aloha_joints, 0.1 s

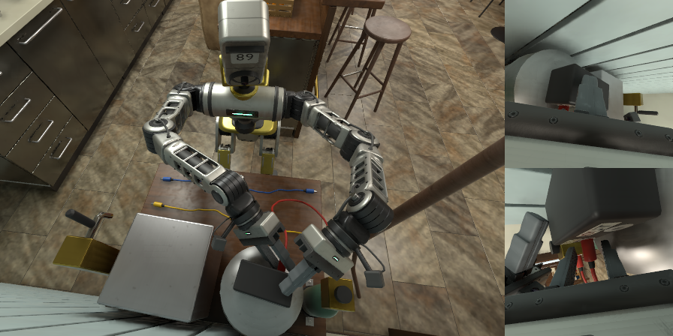R joints 112 0 -91 53 -83 43 -95, 625 148 285, 60 63 -50, -10 -56 -82, 37. L joints 110 31 -79 50 -64 60 -154, 673 153 342, 62 -64 -46, -20 -69 70, 0. Torso joints 256. Base. Camera 711 83 838, -51 -3 -86, -9 100 1
[1.921, 0.536, -1.372, 0.868, -1.124, 1.045, -2.694, 0.00, 1.956, -0.003, -1.580, 0.931, -1.454, 0.758, -1.666, 0.34, 0.256, 0.000, 0.000, 0.000]

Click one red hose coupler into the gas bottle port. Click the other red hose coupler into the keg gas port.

[1.932, 0.536, -1.369, 0.865, -1.124, 1.058, -2.693, 0.00, 1.956, 0.004, -1.578, 0.937, -1.451, 0.761, -1.668, 0.34, 0.257, 0.000, 0.000, 0.000]
